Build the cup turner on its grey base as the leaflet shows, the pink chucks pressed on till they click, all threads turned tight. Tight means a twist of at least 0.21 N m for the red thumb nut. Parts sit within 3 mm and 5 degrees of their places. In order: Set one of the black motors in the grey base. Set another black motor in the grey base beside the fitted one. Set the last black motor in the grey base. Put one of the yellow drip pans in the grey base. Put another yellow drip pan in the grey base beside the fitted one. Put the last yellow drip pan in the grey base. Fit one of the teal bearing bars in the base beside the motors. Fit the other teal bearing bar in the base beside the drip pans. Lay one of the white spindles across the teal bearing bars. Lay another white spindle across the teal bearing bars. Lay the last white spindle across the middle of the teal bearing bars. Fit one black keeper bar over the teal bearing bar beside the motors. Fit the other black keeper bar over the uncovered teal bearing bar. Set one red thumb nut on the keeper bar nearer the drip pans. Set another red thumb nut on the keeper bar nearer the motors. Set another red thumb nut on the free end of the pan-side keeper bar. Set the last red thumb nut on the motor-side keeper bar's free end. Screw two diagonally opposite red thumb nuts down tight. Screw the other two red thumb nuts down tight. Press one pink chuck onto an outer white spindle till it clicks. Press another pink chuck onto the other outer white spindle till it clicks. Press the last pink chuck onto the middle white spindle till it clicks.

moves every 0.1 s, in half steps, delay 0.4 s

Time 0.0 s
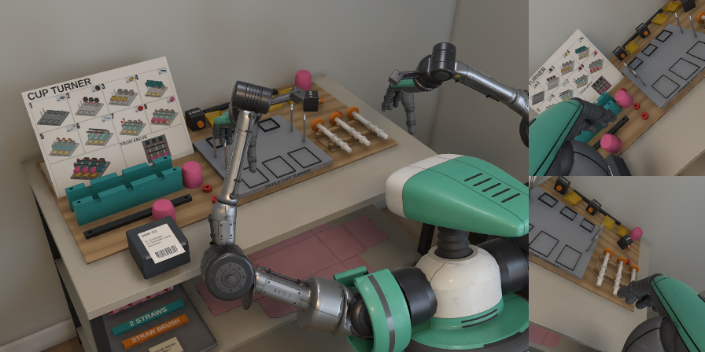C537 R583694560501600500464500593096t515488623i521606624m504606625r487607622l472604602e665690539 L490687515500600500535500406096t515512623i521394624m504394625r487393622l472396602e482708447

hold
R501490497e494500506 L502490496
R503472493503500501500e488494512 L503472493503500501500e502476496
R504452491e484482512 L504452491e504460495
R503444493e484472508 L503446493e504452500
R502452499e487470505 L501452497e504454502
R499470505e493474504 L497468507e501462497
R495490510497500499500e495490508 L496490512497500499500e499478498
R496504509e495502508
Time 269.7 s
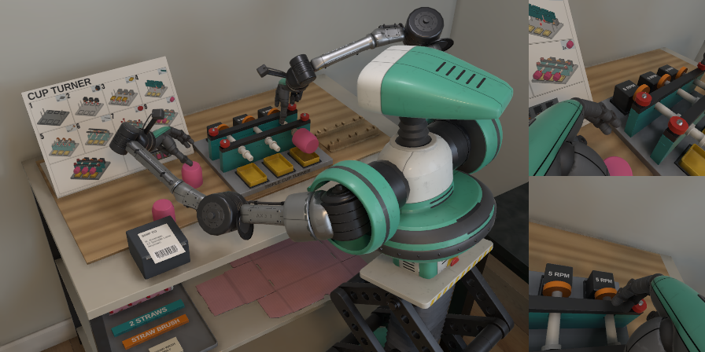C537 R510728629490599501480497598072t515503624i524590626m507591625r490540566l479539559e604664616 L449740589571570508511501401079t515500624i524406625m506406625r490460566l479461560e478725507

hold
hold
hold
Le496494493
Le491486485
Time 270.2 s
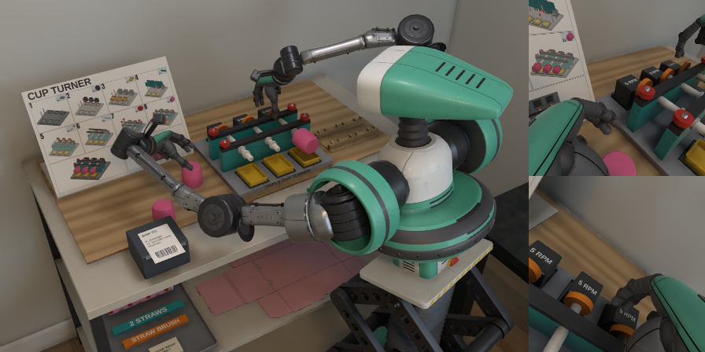C537 R503732635501600500449500586072t515503624i524590626m507591625r490540566l479539559e601668618 L449741589570571508511501401079t515500624i524406625m506406625r490460566l479461560e478725507

Le487480478
Le487478478
L500498500e486476480
Le487476482
Le488476484
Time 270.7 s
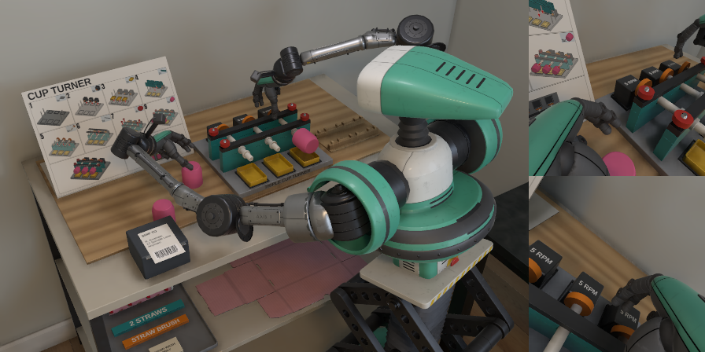C537 R503732635500600500449500586072t515503624i524590626m507591625r490540566l479539559e601668618 L449741589570571508511500401079t515500624i524406625m506406625r490460566l479461560e476723505

Le491474485
Le492472486
L502500499e491472489
Le492474491
Le494472494
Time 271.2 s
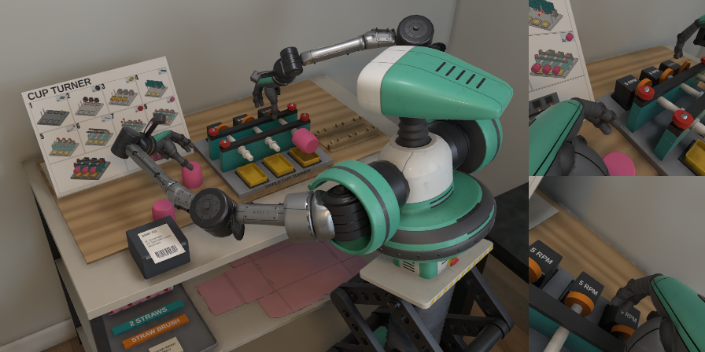C537 R503732635500600500449500586072t515503624i524590626m507591625r490540566l479539559e601668618 L449741589570571508511500401079t515500624i524406625m506406625r490460566l479461560e473717501

Le495470496
hold
hold
hold
R500520500t500502500m500498500 L500520500t500497500i500502500m500502500
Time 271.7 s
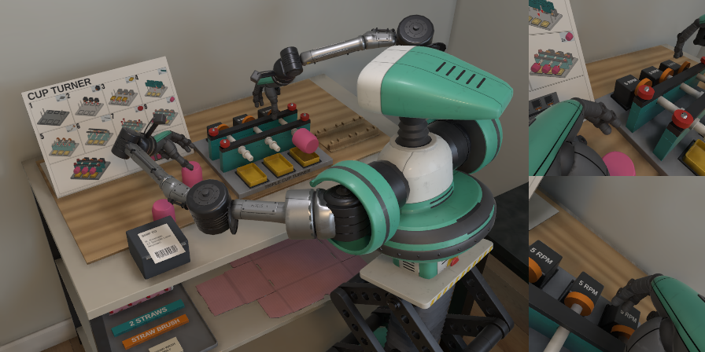C537 R503732635500600500449500586072t515503624i524590626m507591625r490540566l479539559e601668618 L449741589570571508511500401079t515500624i524406625m506406625r490460566l479461560e472709498

R501540502502498499500t500505500i500497500m500495500 L500540500500502500500t500494500i500505500m500505500
R501550502 L501554502t500494500
R500538500500500500500t500504500i500497500m500495500 L499552503t500494500i500505500m500505500
R502522499t500504500i500497500m500495500 L500544500t500495500i500505500m500505500
Rt500504500i500497500m500495500 L502534499t500495500i500505500m500505500
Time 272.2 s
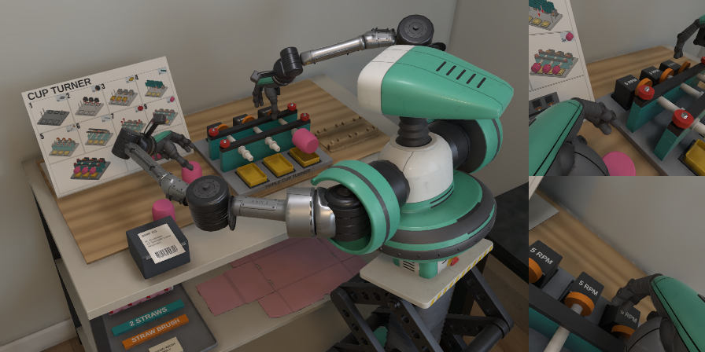C537 R503735635500600500449500586071t515504624i524590626m507589625r490540566l479539559e600670618 L449743589570571508511500401076t515499624i524407625m506408625r490460566l479461560e472710499

Rt500504500i500497500m500495500 L502518499t500495500i500505500m500505500e499502503
Rt500504500i500497500m500495500 Lt500495500i500505500m500505500
Rt500504500i500496500m500495500 L500500500500500500500t500496500i500505500m500505500
Rt500504500i500496500m500494500 L500498500t500501500i500505500m501500500
Rt500504500i500496500m500495500 Lt501480497i499509499m500509498r500500499l500500499
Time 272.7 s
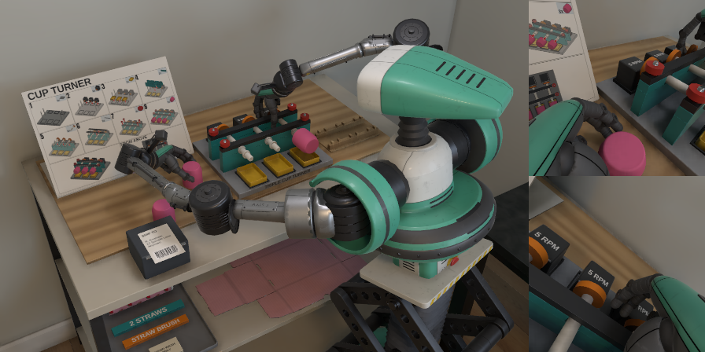C537 R503741635501600501449500586056t515511624i524585626m507581626r490540566l479539559e600671619 L449755589571570507510500401058t515489624i524416625m506417625r490460566l479461560e473714501

Rt500504500i500495500m500494500 Lt503458488i498519496m500519494r500500497l500500497
Rt500504500i500494500m500494500 Lt506444477i497527493m499527490l501500497
Rt500504500i500494500m500494500 Lr500500497
Rt500504500i500494500m500494500 Lt506445476i498530492m499529490r500500497l501499497
Rt500504500i500493500m500494500 Li498530492
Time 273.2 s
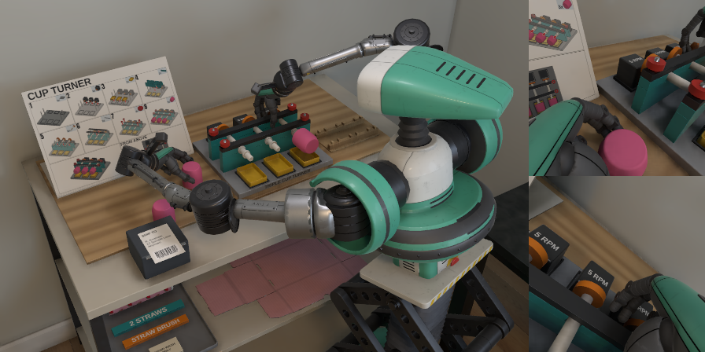C537 R503741636501600501449500586044t515517624i524579626m507573626r490540566l479539559e600672619 L449755589571570507510500401052t515487624i524420625m506420625r490460565l479461559e473714501

Rt500505500i500493500m500494500 Lr500500497l500500498
Rt500505500i500493500m500494500 Lr500500497l500500498
Rt500505500i500493500m500499500
Rt500505500i500493499m500500499 Lt505445475r500499498l500499498
Rt500505500i500493499
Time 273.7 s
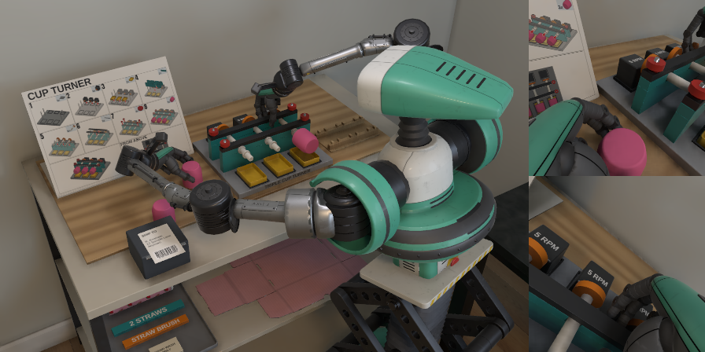C537 R503741636501600501449500586026t515523625i524568626m507563626r490540566l479539559e600672619 L449755589571570507510500401050t516485624i524421625m505420625r491460560l479460555e473714501

Rt500505500i500498500
Rt501512497i498493498m499493498r500500499 L500494500r499499499l500499499
Rt503532486i496483493m499483492r500500497l500500498 L500468500
Rt506547472i495473487m498475486 L500438500
Rt508549468i495471485m498474484r500500497l501500497 L502410499r500499499
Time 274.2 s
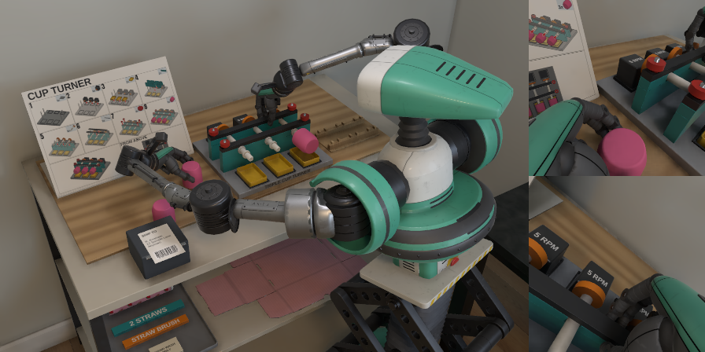C537 R503741636501600501449500586017t515529625i525561626m507562626r490540566l479539559e600672619 L449755589571570507510500401050t516485624i524421625m505420625r491459557l479459552e473714501

Rt508549468i495470485m497473484r500500497 L503400498
Rr500500497l501501498 L513396495501504506500e491452477
Rt507548469r500500497l500500498 L531404489504510514500
Rt507549469r500500497l500500498 L563438476505520527500
L590474467506530541500
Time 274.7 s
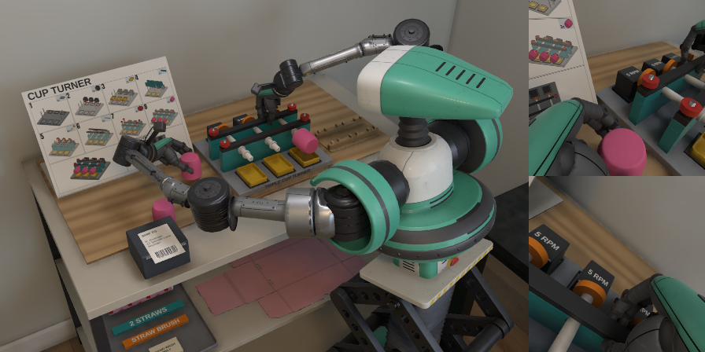C537 R503741636501600501449500586013t516532624i524560626m507560625r490540562l479539556e600672619 L449739589570571507510500401050t516485624i524421625m505420625r490458556l478459551e472708499

Ri494471485r500501498l500501498 L613500458509536550500
L624508454511540557500e501486413
L632514451514542562500e506484420
Rr500501498l500501499 L633516453517546564500e509484429
L620520463526548566500
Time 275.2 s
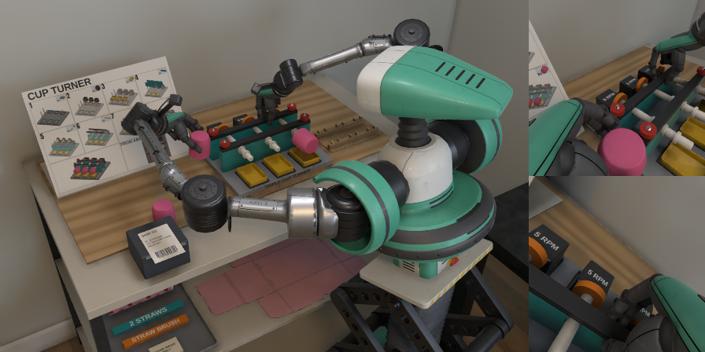C537 R503741636501600501449500586013t515532624i524560626m507560625r490540559l479540553e600672619 L462727584554584501494504400050t516485624i524421625m505420625r490458556l478459551e469701483

L598522476534552568500
Rr499502499 L569526491543554568500
L545528501550556563500
L528528509554554559500
L519528512552552555500
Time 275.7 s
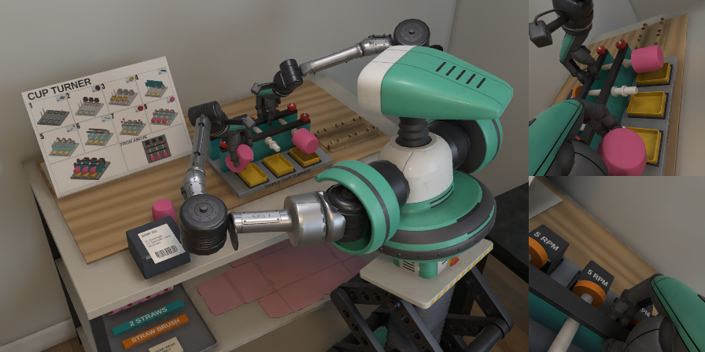C537 R503741636501600501449500586013t515532624i524560626m507560625r490541556l478542551e600672619 L490731573501600506455506411050t516485624i524421625m505420625r490458556l478459551e471699466

L513536511539538542500
L509546507523524523500
L504538502511512510500
L500518500
hold
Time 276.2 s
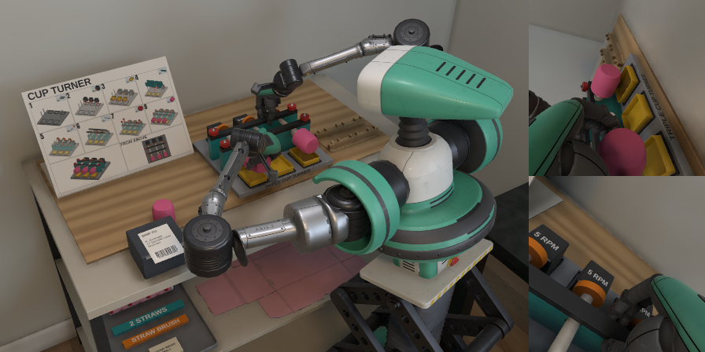C537 R503741636501600501449500586013t515532624i524560626m507560625r490543556l478542551e600672619 L498738576465576555417503444050t516485624i524421625m505420625r490458556l478459551e474704456

hold
hold
hold
hold
L498498501
hold
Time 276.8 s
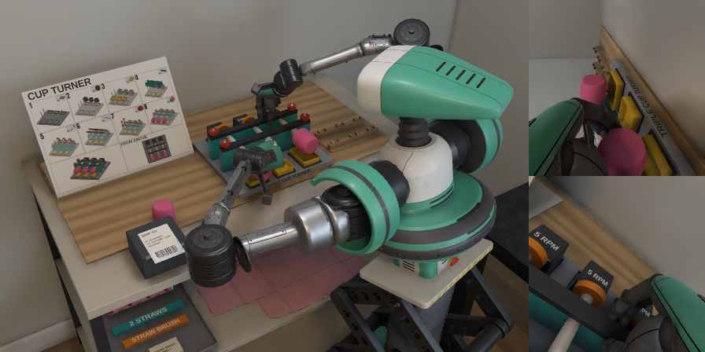C537 R503741636501600501449500586013t515532624i524560626m507560625r490543556l478542551e600672619 L499743577465570563413501450050t516485624i524421625m505420625r490458556l478459551e475706455

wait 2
L499500505501498502500
L496502512504498502500
L493502516e495496510
L491500517
L490498515
L490500515
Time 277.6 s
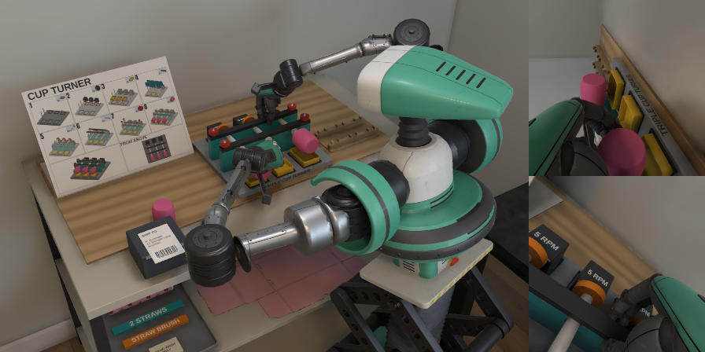C537 R503741636501600501449500586013t515532624i524560626m507560625r490543556l478542551e600672619 L498743578464569563414500449050t516485624i524421625m505420625r490458556l478459551e474706456

hold
hold
L500498500
hold
Lt504445475i497530492m501529491r500499500
